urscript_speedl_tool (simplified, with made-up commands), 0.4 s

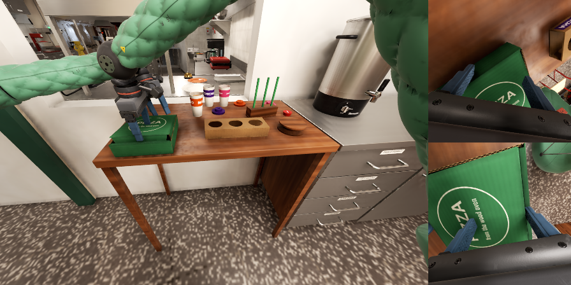R -246 258 428, -1 100 5, 11 5 -99, 90. L -226 264 567, 35 91 -24, 75 -42 -51, 89. Base. Head 2 36. Camera 333, 0 59 80, 100 0 0

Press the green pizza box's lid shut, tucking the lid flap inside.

right: speedl(in_tool([-0.001, 0.008, 0.017, -0.22, 0.00, 0.00]), a=5)
right: rq_move(49)
left: speedl(in_tool([0.001, -0.001, 0.000, 0.00, 0.00, 0.00]), a=5)
left: rq_move(48)
set_base([0.000, 0.000, 0.000])
set_head([0.00, 0.00])
